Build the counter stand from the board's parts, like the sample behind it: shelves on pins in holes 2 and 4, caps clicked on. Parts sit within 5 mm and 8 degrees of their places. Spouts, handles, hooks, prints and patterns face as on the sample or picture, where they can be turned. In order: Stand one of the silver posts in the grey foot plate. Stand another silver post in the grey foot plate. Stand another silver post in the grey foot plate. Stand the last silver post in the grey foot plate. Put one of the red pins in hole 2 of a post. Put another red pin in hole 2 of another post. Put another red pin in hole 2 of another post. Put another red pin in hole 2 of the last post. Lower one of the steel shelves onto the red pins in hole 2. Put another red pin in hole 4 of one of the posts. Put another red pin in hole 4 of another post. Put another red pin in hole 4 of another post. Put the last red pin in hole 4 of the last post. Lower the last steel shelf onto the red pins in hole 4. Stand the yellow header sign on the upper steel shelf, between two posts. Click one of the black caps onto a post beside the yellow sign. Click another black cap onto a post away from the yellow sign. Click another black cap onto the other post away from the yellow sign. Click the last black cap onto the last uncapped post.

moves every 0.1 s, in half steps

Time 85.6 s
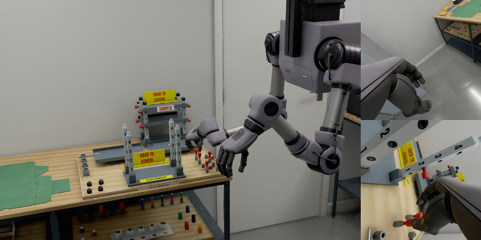C518 R508697739515588545418486555030t515525625i522569625m505569626r489540566l473538559e602649716 L532638546500600499596500527037t515479624i523427625m505427625r487426622l466426609e611644572

R503520500517492470500
R503520500516492474500
R504516501512494478500
R504512501508496486500
R501508501505498491500
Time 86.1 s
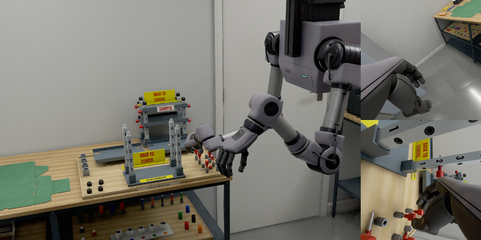C518 R510701740531575558412499548030t515525625i522569625m505569626r489540566l473538559e596650711 L532638546500600500596500527037t515479624i523427625m505427625r487426622l466426609e611644572

R500504500
hold
R500500500500500500500
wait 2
R503504503
R504508507
R508514512
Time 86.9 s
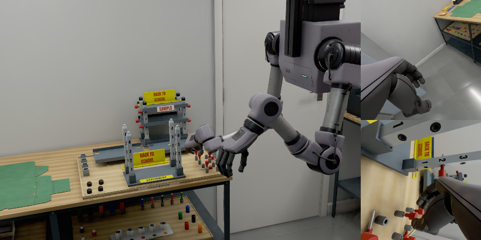C518 R510702740532574559412500548030t515525625i522569625m505569626r489540566l473538559e595649711 L532638546500600500596500527037t515479624i523427625m505427625r487426622l466426609e611644572

R508516515
R508518515
R508518515t500504500i500499500m500497500
R506514511t500506500i500496500m500494500
R504508507t500506500
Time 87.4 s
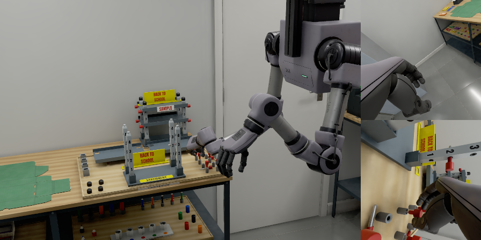C518 R513707744532574559412500548024t515528625i522568625m505566626r489540566l473538559e596649714 L532638546500600500596500527037t515479624i523427625m505427625r487426622l466426609e611644572

Rt500505500i500496500m500494500
Rt500505500i500496500m500494500
Rt500505500i500496500m500494500
Rt500501499i500495500
Rt500500499i500495500m500499499
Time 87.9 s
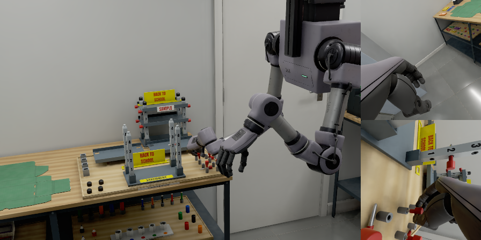C518 R513707744532574559412500548013t515532625i522562625m505559626r489540566l473538559e597649714 L532638546500600500596500527037t515479624i523427625m505427625r487426622l466426609e611644572

Rt500506499i500499500m500497499
Rt501512497i500498499m500495498r500500499l500500499
R500494500t501515496i500497498m500494497r500500497l500500497
R500484500t501512496m500493497
R500470500i500495498r500500497
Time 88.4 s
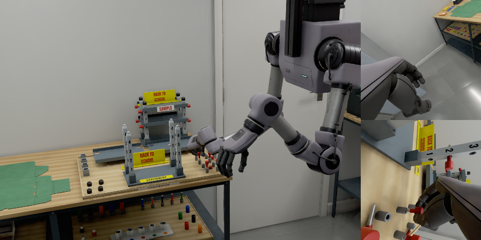C518 R513705744532575558412500548011t515534624i522562625m505558626r489540563l473538557e597649715 L532638546500600500596500527037t515479624i523427625m505427625r487426622l466426609e611644572

R500460500t501511497i500494498r500500497l500500498
R501454496497502503500l500500498
R504450490495504506500t501512497r500500497l500500498
R506458481489508512500r500501497l500501498
R506466476485510519500l500501498
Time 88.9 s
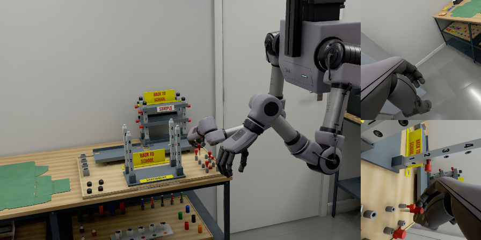C518 R513693742529579554414497551010t515535625i522562625m505558626r489540559l473538554e600649716 L532638546500600500596500527037t515479624i523427625m505427625r487426622l466426609e611644572

R505476477484512523500i499493498r500501498l500501498
R505482477481514526500t501513496m500493497r500501498l500501498
R503486479480514528500
R504492481478512529500r500501499l500501499
R502494483478512529500t502514495r500501499
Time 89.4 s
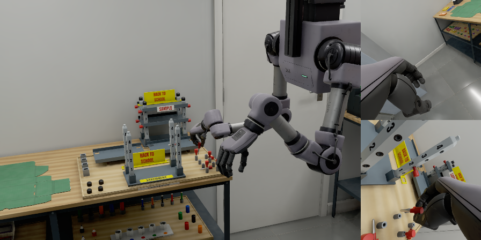C518 R514689735513593535423487562010t515535625i522562625m505558626r488542556l472540551e607649716 L532638546500600500596500527037t515479624i523427625m505427625r487426622l466426609e611644572

R502496486480512528500
R502498486480512528500r500501500
R504498487478514526500i499492498
R502500489478514526500
R500498489477514528500t501514496m500492497
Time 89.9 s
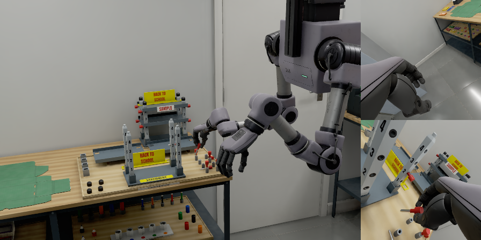C518 R514689731493598517434482573010t515535624i522562625m505558626r488543556l472540551e615648718 L532638546500600500596500527037t515479624i523427625m505427625r487426622l466426609e611644572

R500500489477514528500
R500500489478512526500
R501500490480512528500
R501500490480514528500
R500502489477514528500
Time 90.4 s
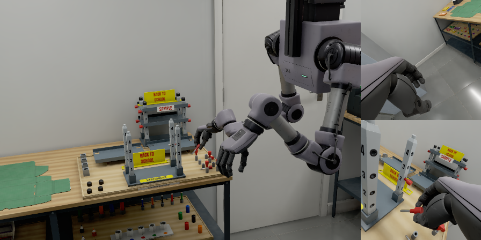C518 R513689727469595500449483584010t515535625i522562625m505557626r488543556l472540551e622646719 L532638546500600500596500527037t515479624i523427625m505427625r487426622l466426609e611644572

R500502489477512528500
R499502486480510528500
R497502483480510528500
R492502479477512528500
R488502478477512528500
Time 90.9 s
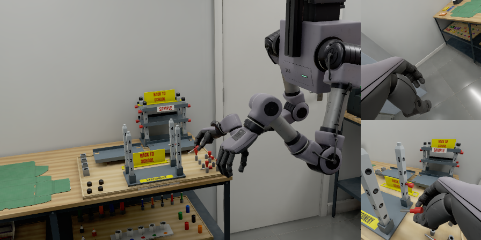C518 R511688722442580485464492593010t515535625i522562625m505557626r488543556l472540551e628645719 L532638546500600500596500527037t515479624i523427625m505427625r487426622l466426609e611644572

R485502475480510522500
R484500477482508519500
R484500482488506513500
R487500491492504509500
hold
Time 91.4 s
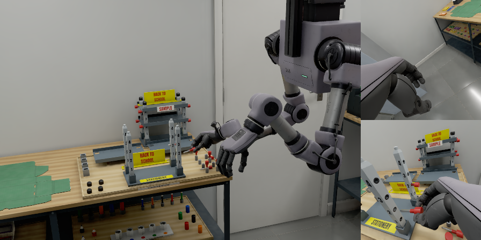C518 R506688716429567479471500596010t515535625i522562625m505557626r488543556l472540551e626645715 L532638546500600500596500527037t515479624i523427625m505427625r487426622l466426609e611644572

R499500499
hold
hold
R500500500499502501500
R499502499497502506500
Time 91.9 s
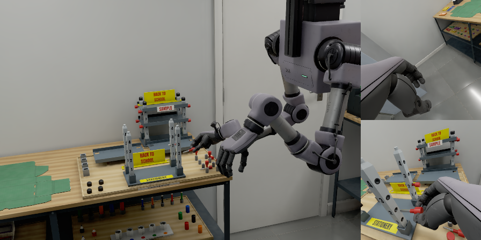C518 R506688716428566479472500596010t515535625i522562625m505557626r488543556l472540551e626646715 L532638546500600500596500527037t515479624i523427625m505427625r487426622l466426609e611644572

R497506497496502513500
R496508496495504517500
R493506496495504514500
R491504495498502511500
R488502495499502507500
